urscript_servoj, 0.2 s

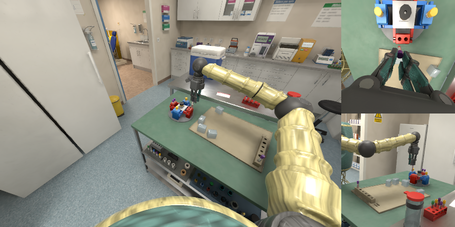R joints 89 53 102 96 91 102 14, 779 -327 207, -1 -1 -100, 48 -88 0, 15. Torso joints 651. Base. Head -12 40. Camera 134 -18 649, 75 -15 -64, -20 -98 0
servoj([1.5592, 0.9276, 1.7823, 1.6709, 1.5874, 1.7870, 0.2487])
rq_move(221)
set_torso([0.651])
set_base([0.000, 0.000, 0.0000])
set_head([-0.2012, 0.6941])

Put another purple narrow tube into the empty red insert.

servoj([1.5629, 0.8986, 1.7738, 1.6408, 1.5766, 1.7766, 0.2374])
rq_move(234)
set_base([0.000, 0.000, 0.0002])
set_head([-0.1994, 0.6940])
